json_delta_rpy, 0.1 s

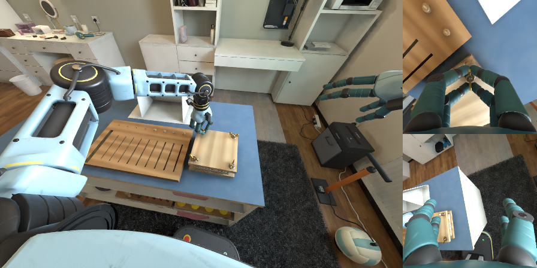R 554 -284 1092, 51 27 -82, -7 -93 -35, 112, tips 19 -66 131, 19 66 131, -19 66 131, -19 -66 131. L 526 144 869, 0 0 -100, 85 -53 0, 0, tips 18 6 129, 19 -7 129, -19 -5 129, -19 8 130. Base. Head 17 50. Camera 129 22 1331, 62 19 -76, 29 -96 0

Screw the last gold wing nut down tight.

{"left": {"rotation": {"roll": 0.0, "pitch": -0.1, "yaw": -0.2}}}
